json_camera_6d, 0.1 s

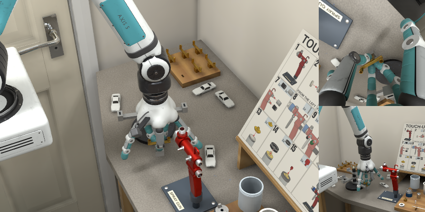R -2 93 1353, 5 76 65, -14 -64 76, 9, tips 0 -13 147, 90 -29 145, 8 9 146, -7 9 146, -98 -32 142. Base. Camera 1030, -4 -75 -66
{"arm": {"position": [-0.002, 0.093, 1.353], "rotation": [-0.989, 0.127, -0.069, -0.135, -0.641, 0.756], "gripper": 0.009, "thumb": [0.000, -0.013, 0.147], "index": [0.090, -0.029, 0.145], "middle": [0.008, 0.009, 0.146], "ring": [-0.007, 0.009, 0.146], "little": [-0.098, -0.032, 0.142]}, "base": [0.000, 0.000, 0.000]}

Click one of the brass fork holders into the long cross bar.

{"arm": {"position": [-0.001, 0.091, 1.354], "rotation": [-0.989, 0.127, -0.069, -0.135, -0.640, 0.756], "gripper": 0.000, "thumb": [0.001, 0.005, 0.136], "index": [0.090, -0.029, 0.145], "middle": [0.005, -0.004, 0.139], "ring": [-0.006, -0.002, 0.141], "little": [-0.100, -0.032, 0.140]}, "base": [0.000, 0.000, 0.000]}
